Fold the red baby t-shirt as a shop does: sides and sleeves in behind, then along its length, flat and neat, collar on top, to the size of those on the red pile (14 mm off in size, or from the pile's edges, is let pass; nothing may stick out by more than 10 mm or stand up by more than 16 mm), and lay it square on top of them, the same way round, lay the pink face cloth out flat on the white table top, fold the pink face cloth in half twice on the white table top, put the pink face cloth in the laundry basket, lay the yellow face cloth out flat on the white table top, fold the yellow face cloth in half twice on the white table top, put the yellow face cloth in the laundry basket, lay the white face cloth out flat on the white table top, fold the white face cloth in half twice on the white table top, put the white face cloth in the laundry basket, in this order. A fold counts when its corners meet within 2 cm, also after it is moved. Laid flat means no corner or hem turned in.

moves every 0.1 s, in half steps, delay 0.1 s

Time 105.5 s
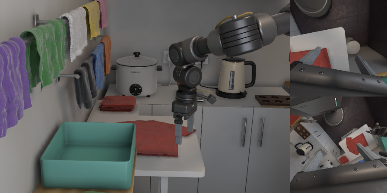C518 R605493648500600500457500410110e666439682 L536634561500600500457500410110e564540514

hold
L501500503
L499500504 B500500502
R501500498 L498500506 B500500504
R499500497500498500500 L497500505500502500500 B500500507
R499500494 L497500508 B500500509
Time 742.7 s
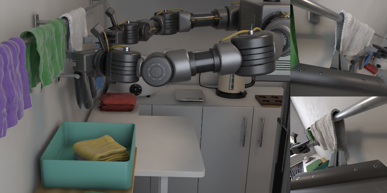C518 R450553570433500425425500567003e524551679 L448554520427500568568500573003e566546484

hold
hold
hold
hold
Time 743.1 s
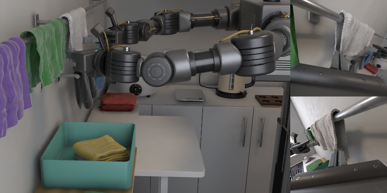C518 R450553570433500425425500567003e524551679 L448554520427500568568500573003e566546484

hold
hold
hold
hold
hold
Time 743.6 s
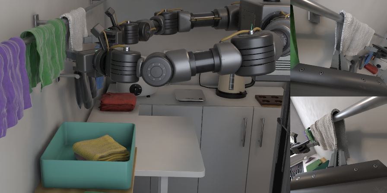C518 R450553570433500425425500567003e524551679 L448554520427500568568500573003e566546484

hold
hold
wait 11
R525502503501500488500 L525500503500500490500
R551506504500498476500 L551500504500500478500
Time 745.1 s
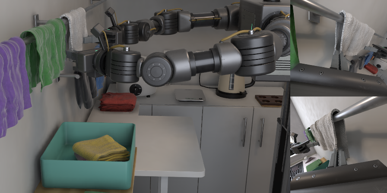C518 R450553570433500425425500567003e524551679 L448554520427501568568499573003e566546484

R569504506499498470500 L570500505499500470500
R569504506499500473500 L571500506498502472500
R543502505501500481500 L545500505496502481500
hold
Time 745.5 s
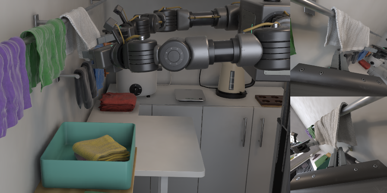C518 R462554571435512425426514566003e523549685 L461554520428514568567488573003e576541479

R497504501
R496504499 L494504501501500498500
hold
L504496501
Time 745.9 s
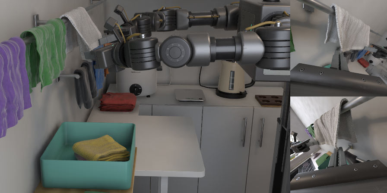C518 R462555571435514425427516566003e523549686 L461555521429516568567487573003e578540478

hold
hold
R500500500
R501500498
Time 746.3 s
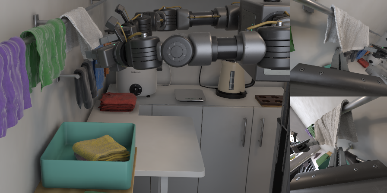C518 R463554571435514425427515566003e523549686 L462555521428516568567487573003e578540478

hold
hold
hold
hold
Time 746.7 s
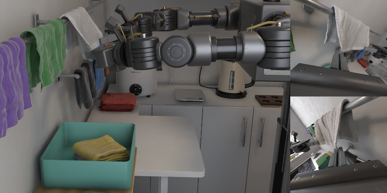C518 R463554571435514425427515566003e523549686 L461555520428516568567487573003e578540478

hold
hold
hold
hold
hold
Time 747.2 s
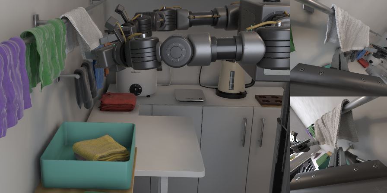C518 R463555571435514425427515566003e523549686 L461555520428516568567487573003e578540478

hold
hold
hold
R520496509499500494500 L521494508501500496500
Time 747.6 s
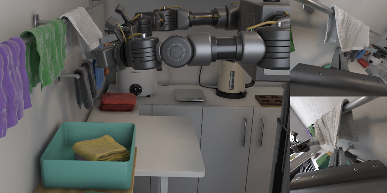C518 R463554571435514425427515566003e523549686 L461555520428516568567487573003e578540478

R541490519499500487500 L541490514501500488500
R556486524499500484500 L557486520499500484500
R559484524499502484500 L560484519500500483500
R557488523499502484500 L558486518499500484500
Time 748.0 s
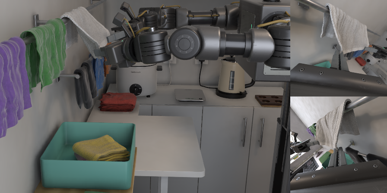C518 R471553574436518425428521566003e523548690 L469553523429521568565482574003e583540476

R554488520499500484500 L553488518500500483500
R550490520500500483500 L552490517500500483500
R550490523500500483500 L555490519500500483500
R557492527500500486500 L558490526500502486500
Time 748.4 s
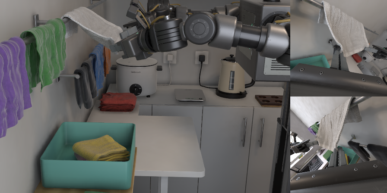C518 R481551578438524425431530566003e523546694 L479551526432528567563475574003e591539474

R560494532501500488500 L560492529501502488500
R560496537500500490500 L559494534500502490500
R558496536500500490500 L559496534501502488500
R558498536500500490500 L558496536502504490500
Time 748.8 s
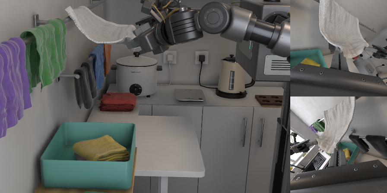C518 R493550585440529425434535566003e523544698 L491549532435534568561470573003e597540473

R558496536501500488500 L558498536502504490500
R558498536501500488500e505460521 L559496534502504490500
R557498537501500488500 L558498536501502488500
R541508546499500487500 L542508544500502486500
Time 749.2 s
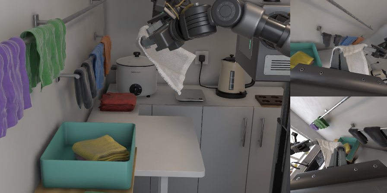C518 R504549591442533425436540566003e523539702 L502549539439537570560465572003e603542472

R524520553500500483500 L524520553501502484500
R511528558499500480500 L509528560501504481500
R507530561499500480500 L507530563501504481500
R509530560500500483500 L509530560501502481500
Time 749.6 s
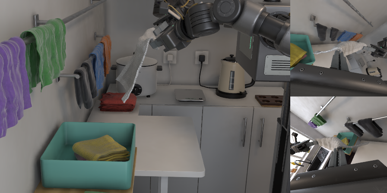C518 R509553602446538425441547566003e524536710 L507553549444544571557458571003e601541472

R512530560500500483500 L513528558503502482500e469478510
R515528559500500483500 L516526557503502482500
R512528557499500480500 L513526558501502481500
R501536552499498480500 L502538553499502480500
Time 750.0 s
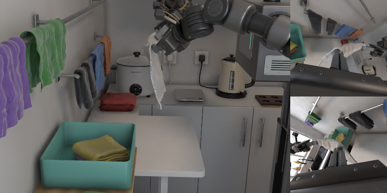C518 R511559613451544425447553566003e527540722 L510558560451549572553451569003e595537473

R491546545499498480500 L490546546499502480500
R485554543500500478500 L483552542502500480500
R484552540500500478500 L484552540502500480500
R484550540499500480500 L487552540502500480500
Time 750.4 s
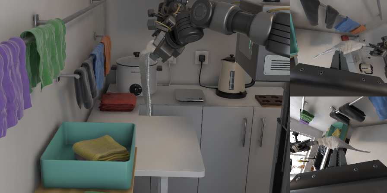C518 R510567622458550425455561566003e530547732 L508567569459555572546444569003e585534476

R487550540499500480500 L487550540499500480500
R486550541499500480500 L486550541499500480500e442488528
R487548540499500480500 L485546539499500480500e446486528
R491532528499500487500 L490532525500500486500
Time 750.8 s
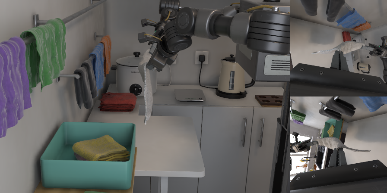C518 R507577630465555424464566565003e534555740 L505577577467560572538438569002e574532481

hold
hold
hold
hold
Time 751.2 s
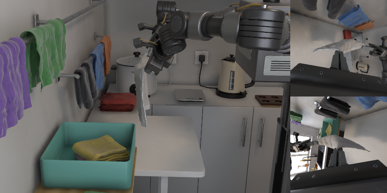C518 R506580633467556424466568565003e536558743 L504580579469562573535437569002e569531483

hold
hold
R496502502 L499498504
hold
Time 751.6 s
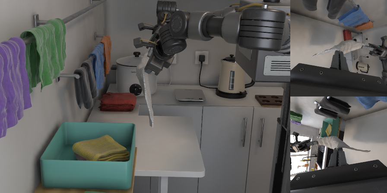C518 R506580633467557424466568565003e536558743 L504580579469562573535437569002e569531483

hold
L500500500
hold
hold
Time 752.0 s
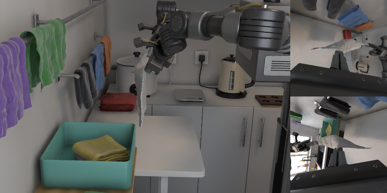C518 R505580632467557424466568565003e536558743 L504580580469562573535437569002e569531484

hold
R500500500
hold
hold
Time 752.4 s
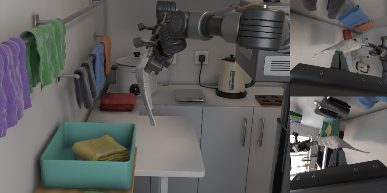C518 R505580633467557424466568565003e536558743 L504580580469562573535437569002e569531484

hold
hold
hold
hold
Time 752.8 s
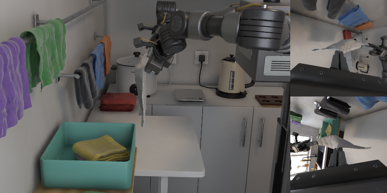C518 R505580633467557424466568565003e536558743 L504580580469562573535437569002e569531484

hold
hold
hold
hold
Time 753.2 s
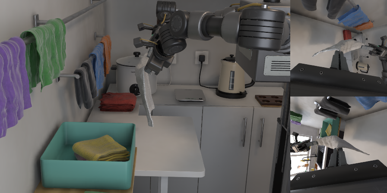C518 R505580633467557424466568565003e536558743 L504580580469562573535437569002e569531484

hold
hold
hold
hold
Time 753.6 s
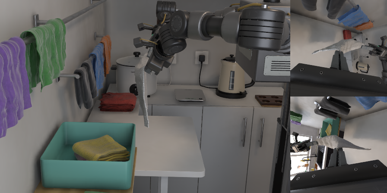C518 R505580633467557424466568565003e536558743 L504580580469562573535437569002e569531484

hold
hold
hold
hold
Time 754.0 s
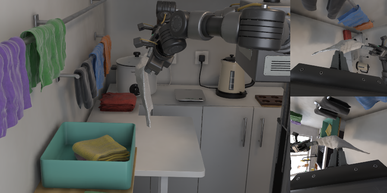C518 R505580633467557424466568565003e536558743 L504580580469562573535437569002e569531484

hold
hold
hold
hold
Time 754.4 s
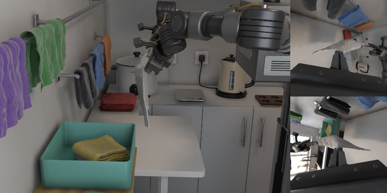C518 R505580633467557424466568565003e536558743 L504580580469562573535437569002e569531484

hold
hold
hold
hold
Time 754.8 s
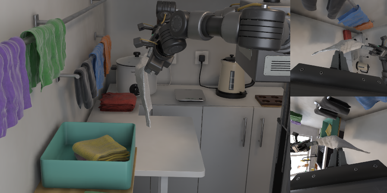C518 R505580633467557424466568565003e536558743 L504580580469562573535437569002e569531484

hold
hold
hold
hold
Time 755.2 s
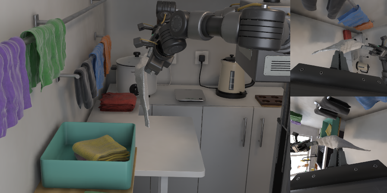C518 R505580633467557424466568565003e536558743 L504580580469562573535437569002e569531484

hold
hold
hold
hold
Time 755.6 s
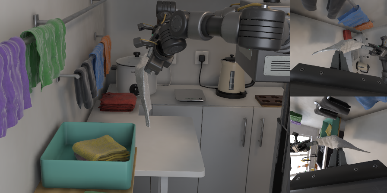C518 R505580633467557424466568565003e536558743 L504580580469562573535437569002e569531484

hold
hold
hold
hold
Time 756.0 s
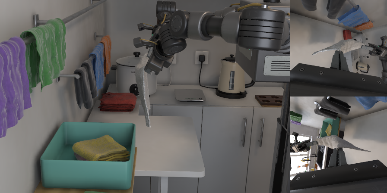C518 R505580633467557424466568565003e536558743 L504580580469562573535437569002e569531484

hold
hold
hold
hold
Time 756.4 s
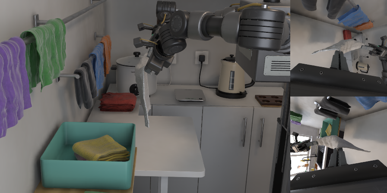C518 R505580633467557424466568565003e536558743 L504580580469562573535437569002e569531484

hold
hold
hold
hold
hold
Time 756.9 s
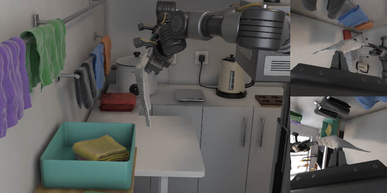C518 R505580633467557424466568565003e536558743 L504580580469562573535437569002e569531484

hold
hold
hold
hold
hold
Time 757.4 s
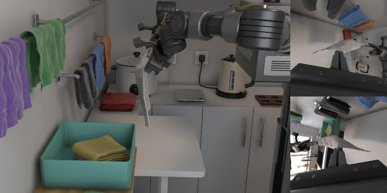C518 R505580633467557424466568565003e536558743 L504580580469562573535437569002e569531484

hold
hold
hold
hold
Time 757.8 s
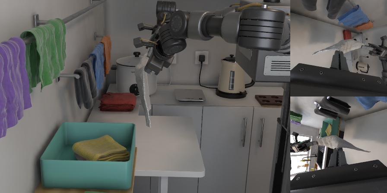C518 R505580633467557424466568565003e536558743 L504580580469562573535437569002e569531484

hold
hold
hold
R480516501 L480516501e485502504
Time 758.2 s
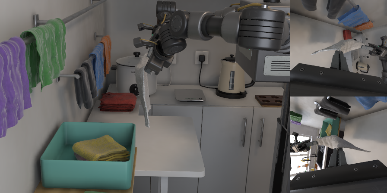C518 R505580633467557424466568565003e536558743 L504580580469562573535437569002e569531484

R460530501 L458532500502502501500e471504514
R446542501 L446544501
R444544503 L444546500
R446540501 L444542500503500499500
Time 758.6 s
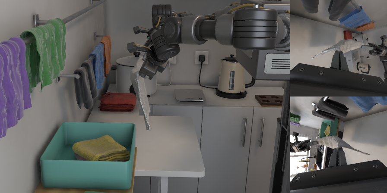C518 R499585633467557424466568565003e537562743 L498585580470561573537436568002e564532486

R450540502 L447540500
R450540502500500500500 L450540499
R450544502 L451542500
R466552500499500497500 L467554502501500496500
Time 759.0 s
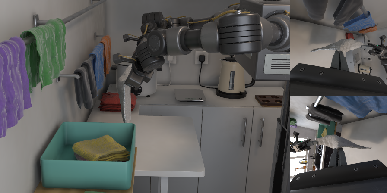C518 R489593633468557424466568565003e537567740 L487593580470560574537436567002e557535490

R490564500500500493500 L487566501500500493500
R519562501500500490500 L518562498500500490500
R540550499500502490500 L540548499500500490500e507514490
R553540498500502490500 L553540498500500490500e514510487
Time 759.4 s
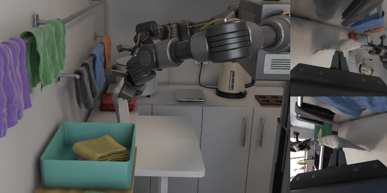C518 R485605633471558424469569565003e537573738 L484605580473561574534434567002e553541493

R556538500500500490500 L554540499500500490500e515514486
R553540500504500488500 L554542499498498489500e515512486
R552544499506502487500 L554544499496498488500
R554544496509502487500 L553542498495498487500
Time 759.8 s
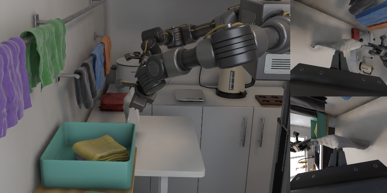C518 R496613633474560425474571566003e541578740 L494613579477564574530432568002e555543491

R556544497509502487500 L554542496495498487500
R556542497507502486500 L556542497495498487500
R554542499507502486500 L557544498495500487500
R554544499509502487500 L554544499495500487500
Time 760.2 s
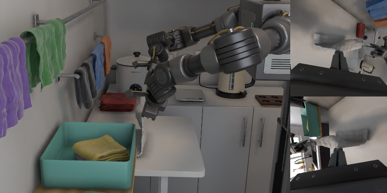C518 R506621632479567428481569570003e542581740 L505621579482568571523432570002e558545489

R554544499509502487500 L554544499495498487500
R554548499506502487500 L553546498495498487500
R557552498505502486500 L556552497495498487500
R556554500505502486500 L556554497495500487500e499516502
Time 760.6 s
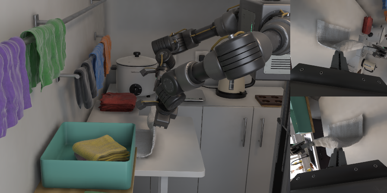C518 R517630632484572432489567574003e543585739 L515630579487572569516433573002e559549489

R556554500505500486500 L557556498495500487500
R554556499505500486500 L554554499495498487500
R554554499505500486500e513524492 L554554499493498485500
R553552498505500486500 L554552499495500487500
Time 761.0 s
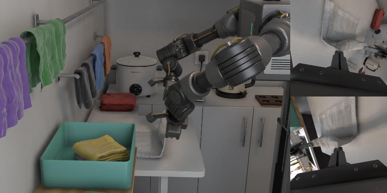C518 R528641632490575435495565576003e546591738 L526641578493575566510435575002e559553489

R550548498505500489500 L550550498494500488500
R550548498505500489500 L547548499495500489500
R547546499504500491500 L544544499494500491500e506534502
R539542500503500492500 L540542499
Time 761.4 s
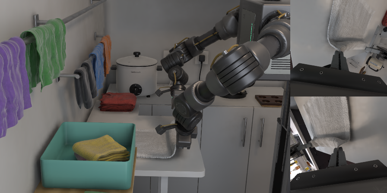C518 R538651631496578437500563578003e549596736 L536651578500577563505437577002e558558490

R529534501 L531534497498500496500
R516520501 L517520497
hold
hold
